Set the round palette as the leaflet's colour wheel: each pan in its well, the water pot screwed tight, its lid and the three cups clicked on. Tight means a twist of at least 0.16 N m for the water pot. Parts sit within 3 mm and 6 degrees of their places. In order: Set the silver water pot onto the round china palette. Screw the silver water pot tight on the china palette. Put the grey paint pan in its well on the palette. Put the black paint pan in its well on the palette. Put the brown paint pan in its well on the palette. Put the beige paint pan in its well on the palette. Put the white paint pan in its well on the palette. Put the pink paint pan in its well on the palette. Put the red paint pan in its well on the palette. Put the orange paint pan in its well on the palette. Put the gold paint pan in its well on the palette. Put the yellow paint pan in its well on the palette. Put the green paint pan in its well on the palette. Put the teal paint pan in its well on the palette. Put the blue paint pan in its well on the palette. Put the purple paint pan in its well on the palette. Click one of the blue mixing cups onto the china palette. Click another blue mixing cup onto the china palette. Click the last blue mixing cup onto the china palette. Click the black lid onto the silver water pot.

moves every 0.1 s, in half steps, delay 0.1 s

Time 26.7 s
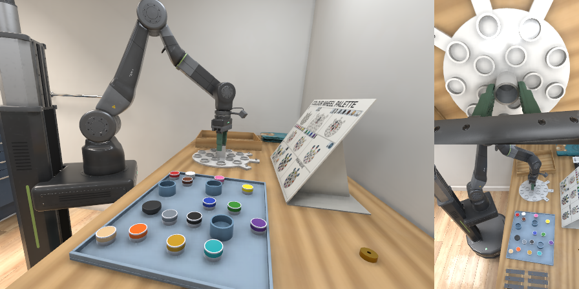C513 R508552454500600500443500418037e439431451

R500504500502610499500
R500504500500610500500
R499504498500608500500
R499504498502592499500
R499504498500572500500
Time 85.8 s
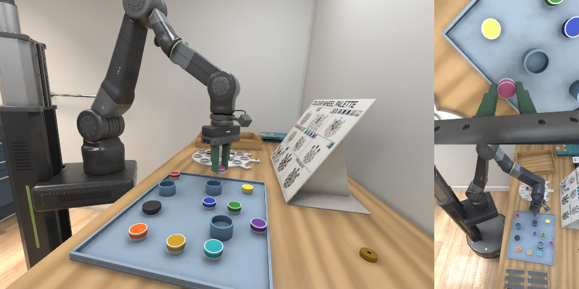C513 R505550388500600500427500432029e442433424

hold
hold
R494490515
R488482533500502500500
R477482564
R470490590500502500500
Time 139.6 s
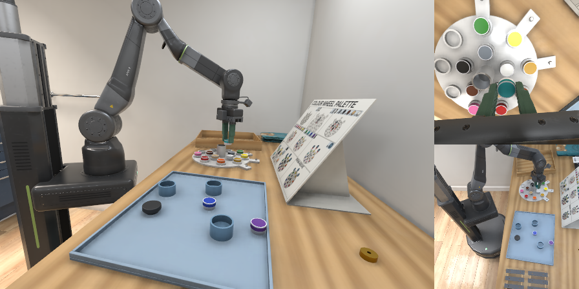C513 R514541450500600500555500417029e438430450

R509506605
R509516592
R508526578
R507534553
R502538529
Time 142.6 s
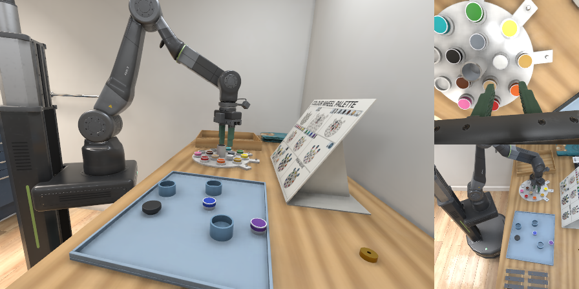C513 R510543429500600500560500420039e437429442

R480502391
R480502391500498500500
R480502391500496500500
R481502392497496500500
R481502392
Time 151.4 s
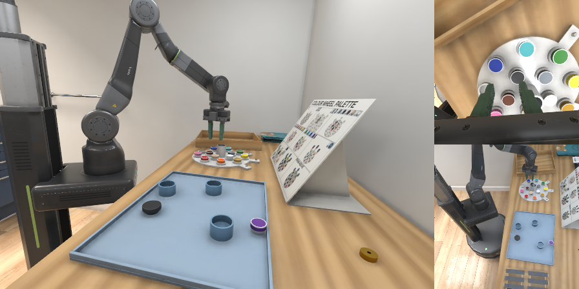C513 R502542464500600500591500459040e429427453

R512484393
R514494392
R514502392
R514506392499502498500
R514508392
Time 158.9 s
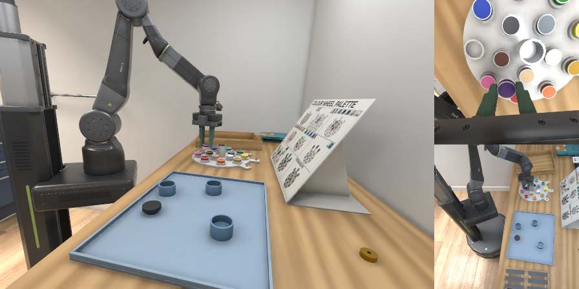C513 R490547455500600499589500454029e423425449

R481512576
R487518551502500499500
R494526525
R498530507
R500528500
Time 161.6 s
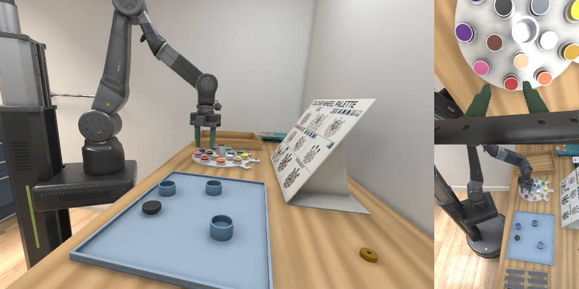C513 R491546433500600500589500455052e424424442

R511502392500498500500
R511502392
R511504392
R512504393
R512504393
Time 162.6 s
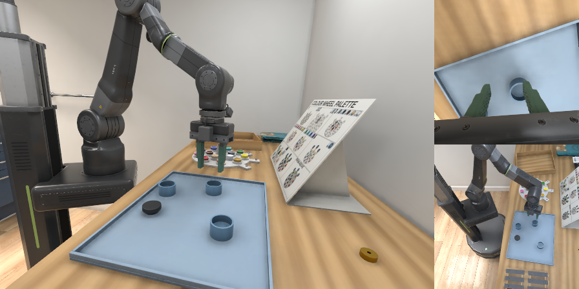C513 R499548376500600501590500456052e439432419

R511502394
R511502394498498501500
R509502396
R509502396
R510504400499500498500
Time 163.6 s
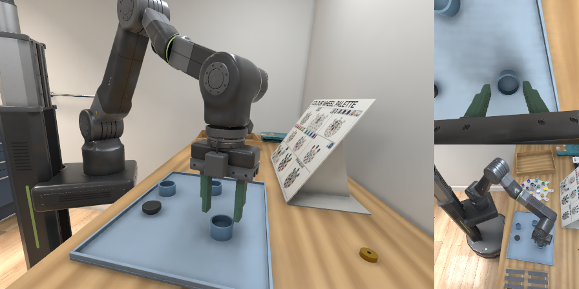C513 R504552332500600500590500457052e451449393

R498500501
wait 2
R500512503500498500500
R500524503
R498528501500500500500
R498522501
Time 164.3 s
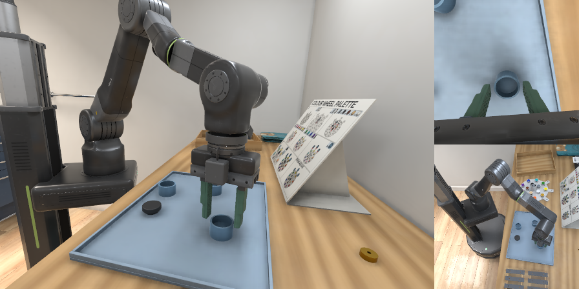C513 R504556332500600500591500458052e453450392

R498512501
R498504501
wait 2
R498498501500500500460
R498498501500500500460
R498498501500500500460
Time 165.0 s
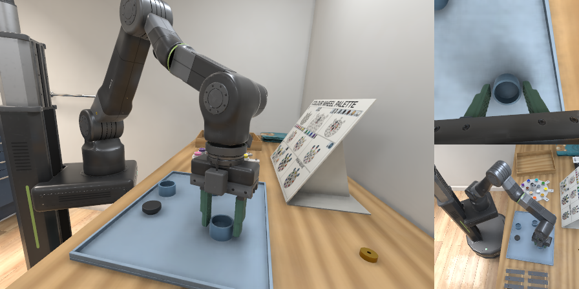C513 R504558332500600500591500458052e453451392

hold
R498498501500500500490
R498498501500500500490
R498496501499500498490
R498482501
R498466501500500500500
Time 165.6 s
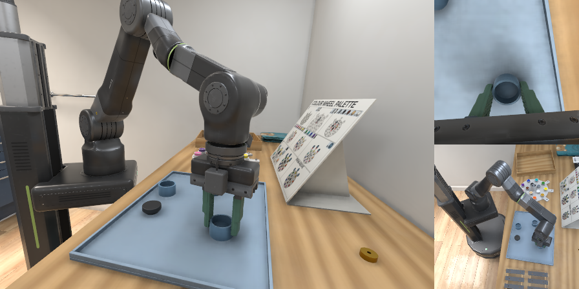C513 R504556332500600500591500458043e453450392

R498462501
R498466501
R498480501
hold
hold
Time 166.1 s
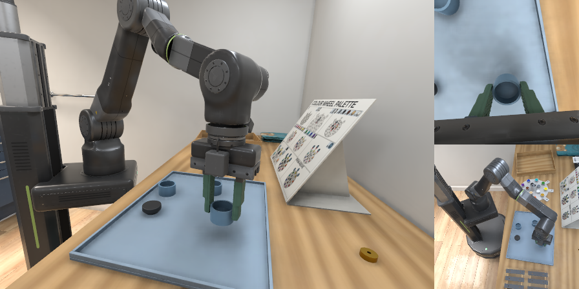C513 R504551331500600500591500458043e451448394

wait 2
R501486514
R506476533
R514476566
R522486592
R528494606
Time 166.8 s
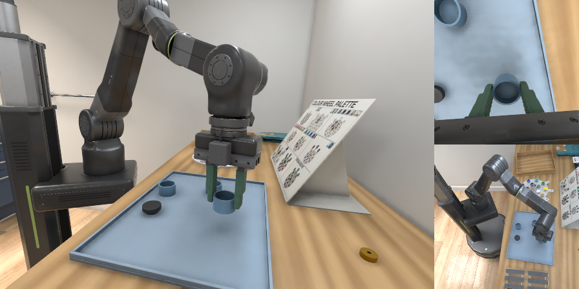C513 R507547341500600500591500458043e450443402

R527498609
R527498609
R527498609
R527498609
R527498609
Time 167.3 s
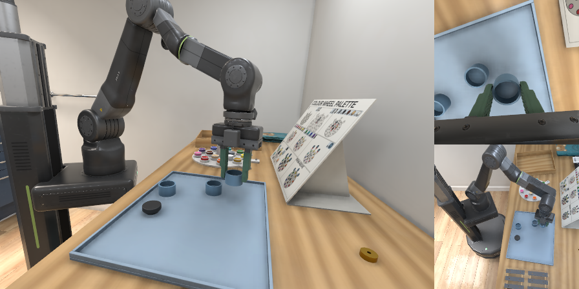C513 R514547370500600500591500457043e450438416

R527498609
R527498609502502499500
R527498609
R527498609
R527498609
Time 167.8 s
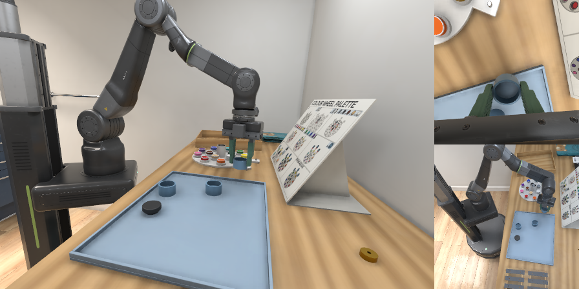C513 R522547399500600500590500457043e450437430

R527498609
R527498609
R527498609
R527498609
R527498609
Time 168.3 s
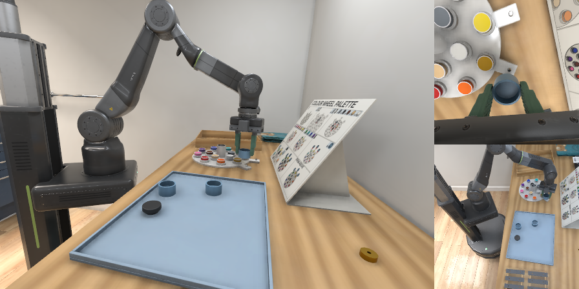C513 R529547428500600500590500457043e453438442

R526498607
R528498606
R528500606
R528504606
R524514598
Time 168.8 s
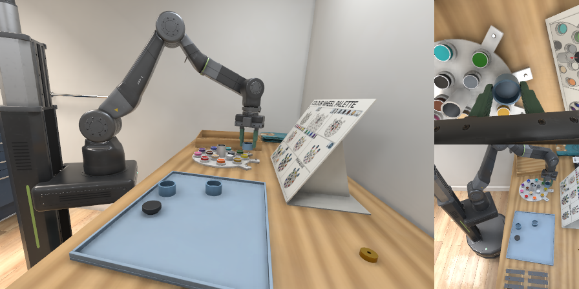C513 R536547457500600500590500457043e457442455

R521524581
R511528550
R505526522
R499516506
hold
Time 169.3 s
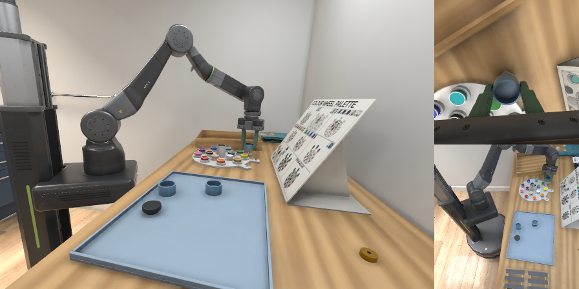C513 R540554472500600500590500457043e461447462

R499498498500502500500
hold
hold
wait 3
R498498497
hold
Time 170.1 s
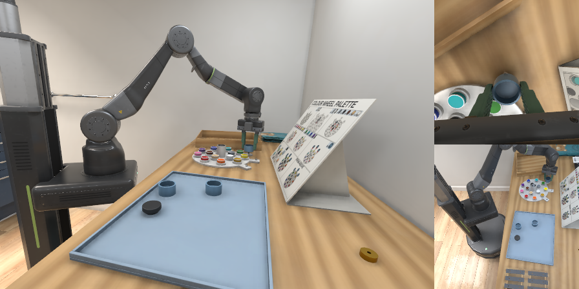C513 R540554472500600500590500456043e461447462

hold
hold
R500504500
R500512500
R497516500
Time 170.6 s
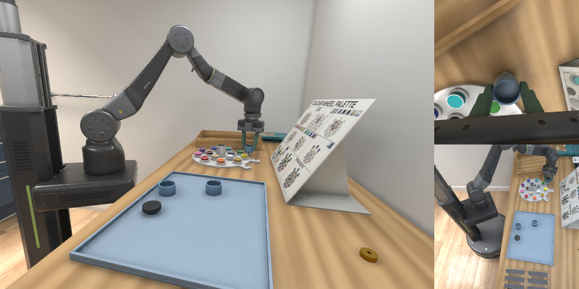C513 R540556471500600500590500456043e462448462

R497514500
R497514500
R497512500
R497512500
hold
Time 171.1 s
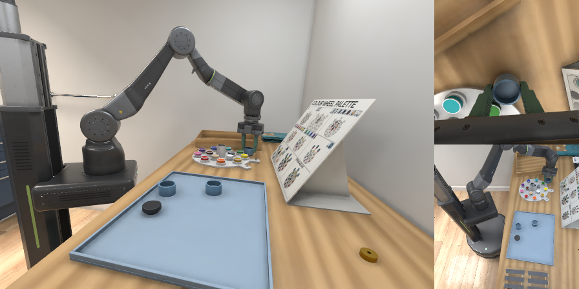C513 R540557471500600500590500456043e463448462

hold
R497504500
R497498500
R497496500
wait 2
R497496500500500500514
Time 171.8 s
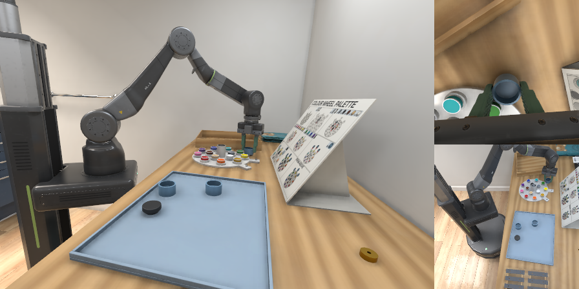C513 R540557471500600500590500456043e462448462

R497496500500500500509
hold
hold
hold
hold
R498490497
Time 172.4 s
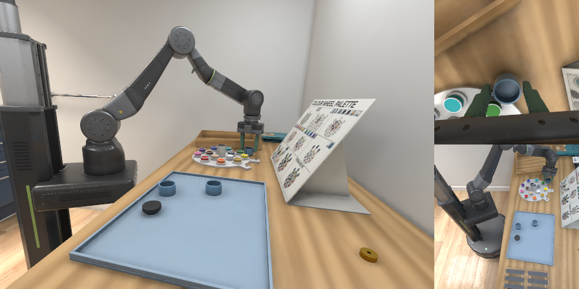C513 R540557471500600500590500456052e462448462

R495472491
R488458472500498500500
R476452440500496500500
R463462415500494500500
R457478401500492500500
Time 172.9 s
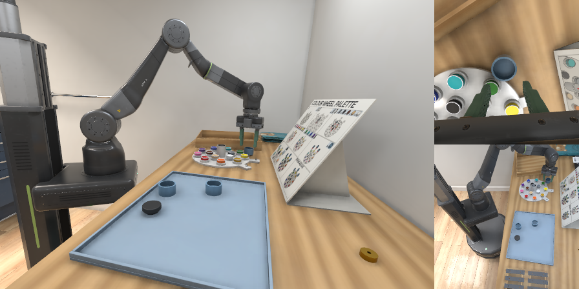C513 R536547460500600500591500458052e456441455

R455492398500492500500
R455498398500494500500
R455502398498494501500
R456504400498494501500
R456504400500492500500
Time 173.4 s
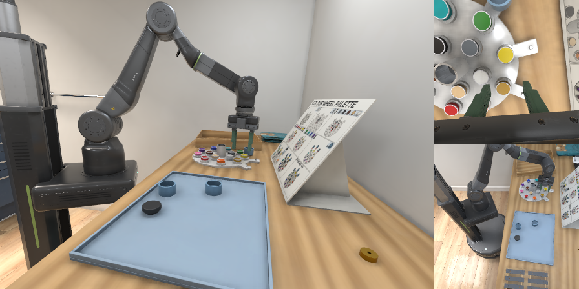C513 R525547432500600500593500464052e449436443

R455502398499492498500
R455500398497494500500
R455502398498494501500
R456502400498494501500
R456502400500492500500
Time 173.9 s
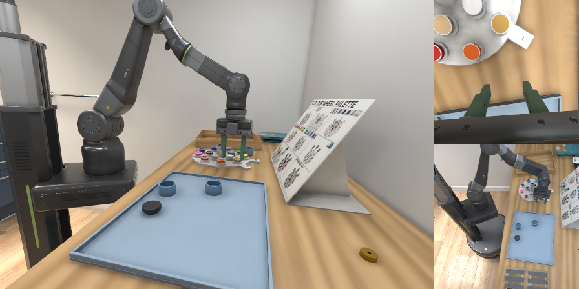C513 R514548405500600500596500470052e445433431

R455502401499492498500
R455504398497494500500
R456504402498494501500
R460506411498494501500
R469510432
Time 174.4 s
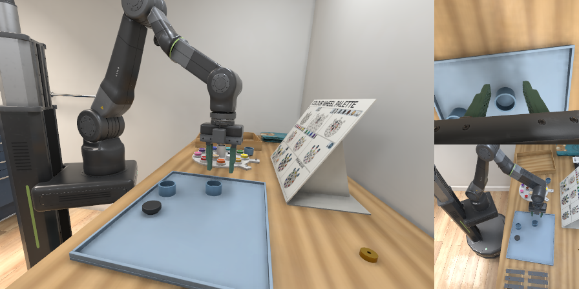C513 R502550377500600500597500477052e442434419

R481516459500498500500
R491514482500498500500
R496506495
hold
hold
hold
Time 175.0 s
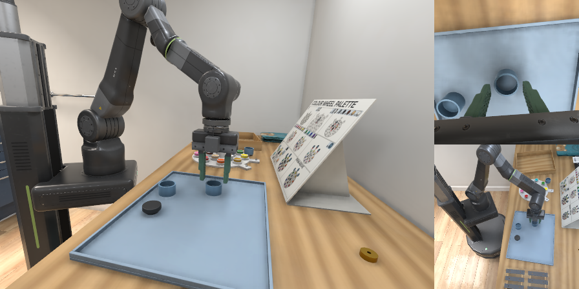C513 R500552373500600500598500478052e443435416

hold
R498498504
hold
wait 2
R498512501
R500526500
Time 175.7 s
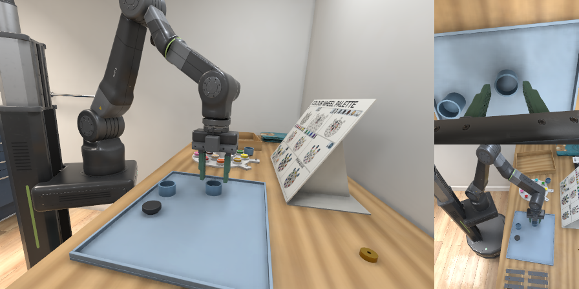C513 R500553373500600500598500478052e444435416

R500528500
R498522501
R497512502
hold
hold
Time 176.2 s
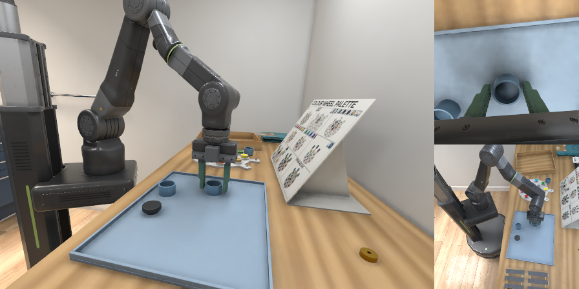C513 R500558373500600500598500478052e446437415

R498498501499500498460
R498498501499500498460
R498498501500500500460
hold
hold
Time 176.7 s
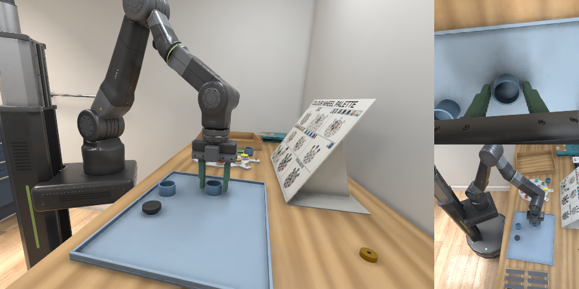C513 R501558373500600500598500478043e446437415

R498500501500500500490
R498496501500500500490
R498482501500500500490
R498466501
R498462501
R498468501
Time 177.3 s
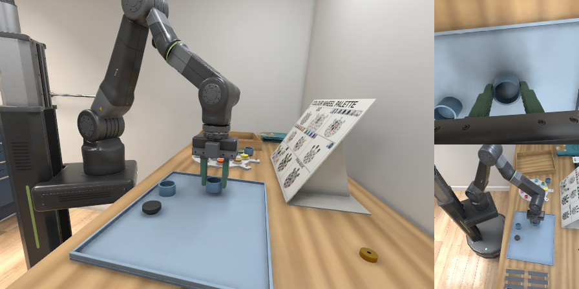C513 R500554373500600500598500478043e444435416

R498482501
hold
hold
R498498501
hold
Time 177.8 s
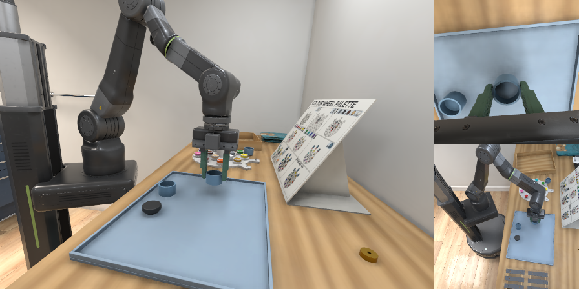C513 R501551373500600500598500478043e443434417

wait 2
R504488512
R512478528
R530478558500498500500
R546484581
R556492593500496500500
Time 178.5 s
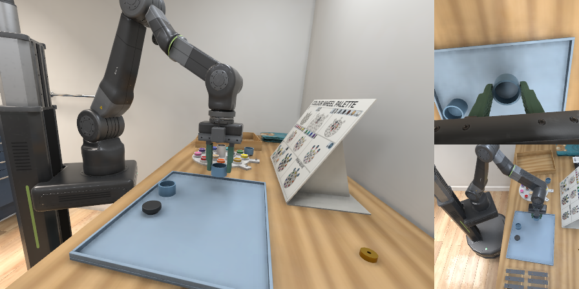C513 R507547384500600500598500479043e443433422

R556498596
R554500597
R554498595502498499500
R554500595502496499500
R553504593
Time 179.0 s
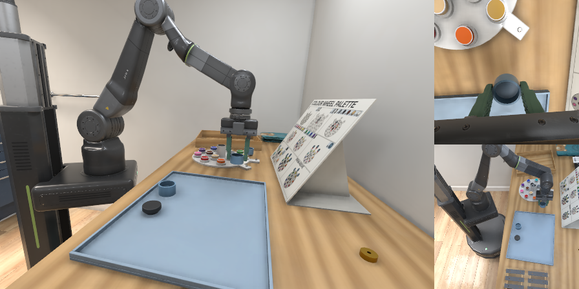C513 R523547412500600500598500482043e449436433

R548514587500498500500
R541524572
R525528544
R509526518
R501514504
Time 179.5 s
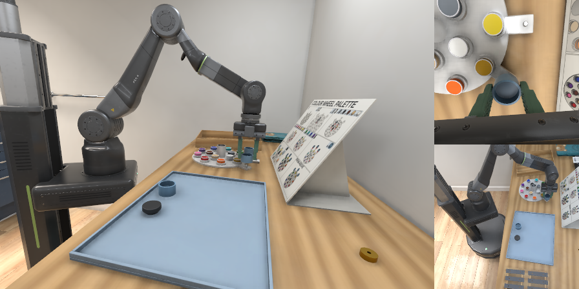C513 R531553425499600500598500482043e457440440

R498504501
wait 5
R497498500
hold
hold
hold
R497504500
R497510500
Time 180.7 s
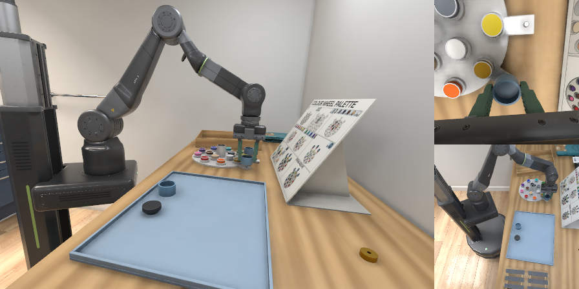C513 R531554425500600500598500482043e457441440

R498514501
R498514501
R497516500
R497514500
hold
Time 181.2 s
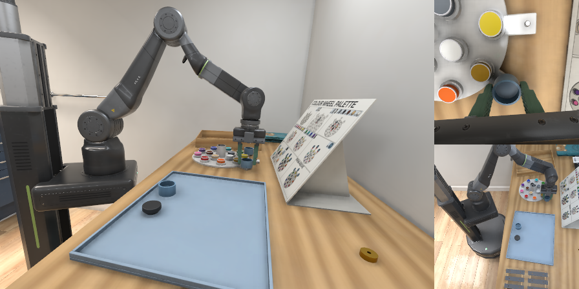C513 R531557425500600500598500482043e459442440

hold
R497504500
R497498500
R497496500
hold
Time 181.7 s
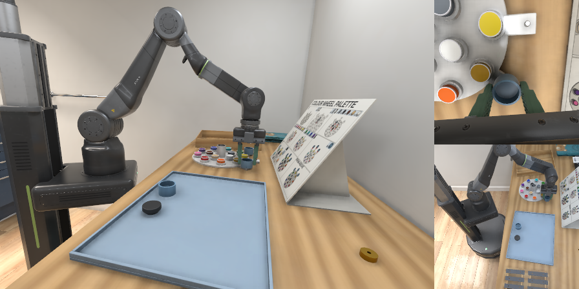C513 R531557425500600500598500482043e458442440

hold
R497496500500498500514
R497496500500498500509
R497496500500500500500
hold
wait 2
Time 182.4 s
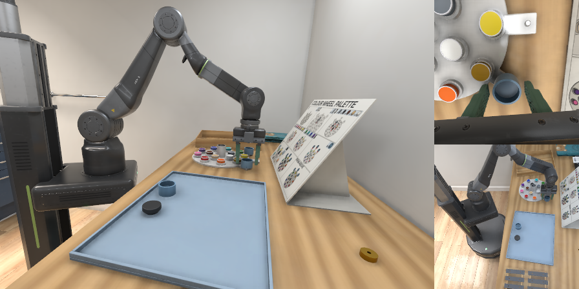C513 R531557425500600500598500483054e458442440

hold
hold
R497488500
R495470497
R477462480500506500500
R447464455500516500500
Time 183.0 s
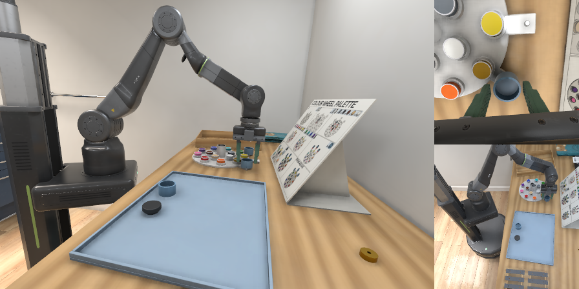C513 R530553424500600500598500482052e455439439

R425474434500522500500
R417484428500524500500
R416492426500524500500
R416494426500524500500
R414494427498526501500
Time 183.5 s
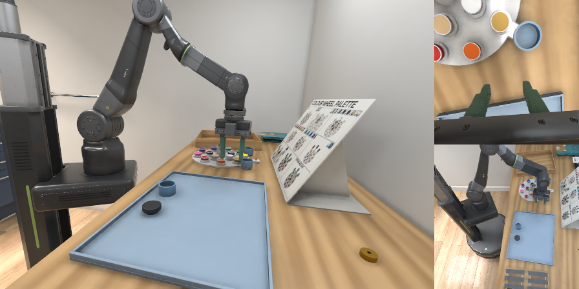C513 R510548406501600501593500463052e441431431

R414494427498526501500
R414494427498524501500
R416494426500524500500
R416494426500524500500
R416494426498524501500
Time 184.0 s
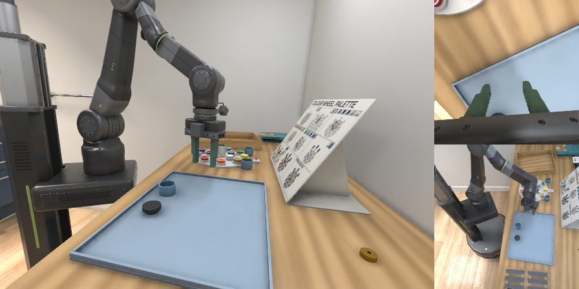C513 R489547386501600501582500442052e429427424

R420502431498522501500
R428514437498522501500
R446524454498516501500
R471528477498508501500
R489522493
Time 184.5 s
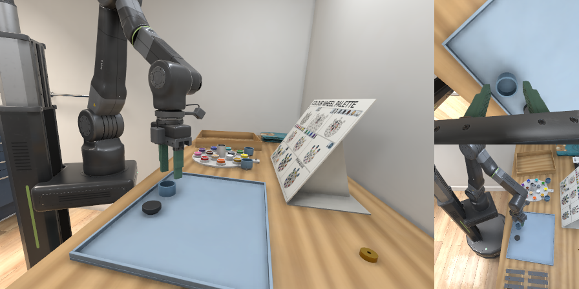C513 R471550370501600500570500428052e426427418

hold
hold
hold
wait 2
R501500502
hold
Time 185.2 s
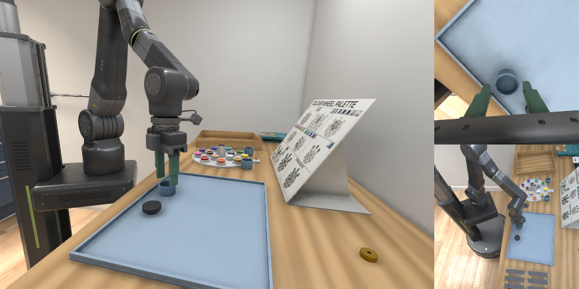C513 R470552369500600500570500428052e426427417

hold
hold
R500512503
R500524503
R500528503
R500522503
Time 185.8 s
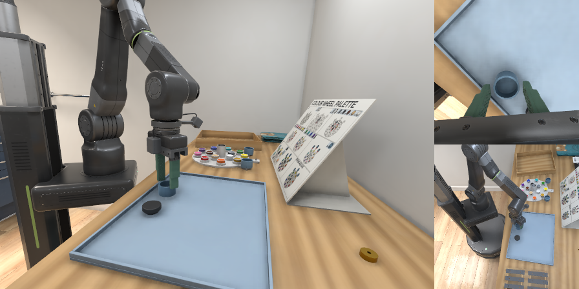C513 R471556369500600500570500428052e429429415

R498512504
R498504501
hold
hold
R498498501500500500460
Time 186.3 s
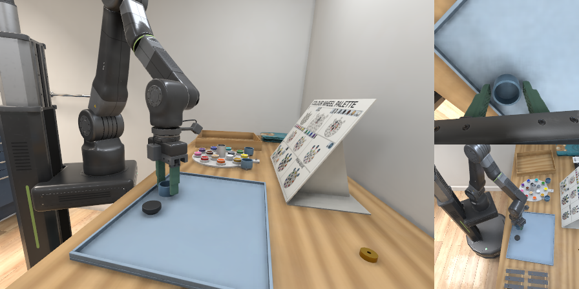C513 R471558369500600500570500428052e430429415

R500498503500500500460
R500498503500500500460
hold
hold
R498498501500500500490
R498496501500500500490
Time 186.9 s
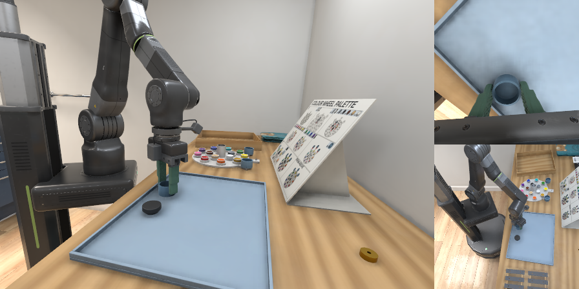C513 R471558370500600500570500428043e430429415

R498482501500500500490
R498468501
R498462501
R498468501
R498482501
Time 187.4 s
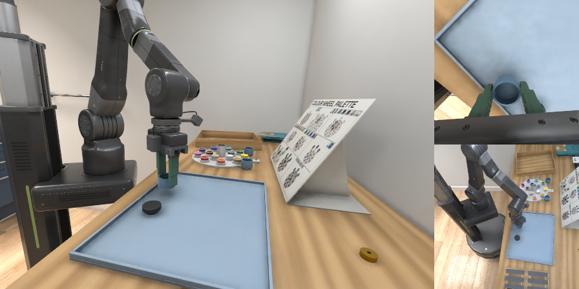C513 R471551369500600500570500428043e426427417

R500494503
hold
hold
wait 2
R509488511
R520478525499502498500
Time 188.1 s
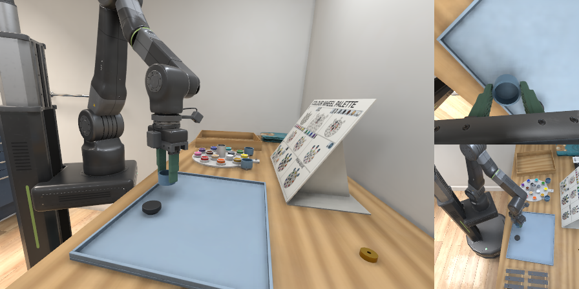C513 R471550370500600500570500428043e425427418

R543478548
R563488567500504500500
R574496577
R576498580502504499500
R576498580502504499500
